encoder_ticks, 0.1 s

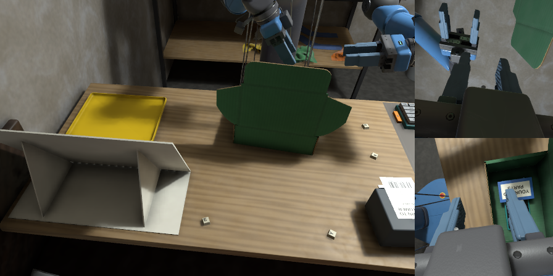R joints -14 12 109 36 -109 -60, 470 10 227, -1 57 -82, 100 0 -1, 55. L joints 19 19 82 83 -110 99, 526 149 274, 0 -99 -17, 100 0 -1, 36. Torso joints 758. Base. Camera 1291 -54 683, -70 -15 -70, -20 98 0
1892,2188,3292,2457,812,1360,55,2260,2263,2979,2994,794,3169,36,758,0,0,2048

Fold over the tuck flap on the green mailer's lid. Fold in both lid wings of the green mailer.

1897,2182,3302,2462,808,1359,55,2257,2255,2996,2994,796,3177,36,758,1,21,2033
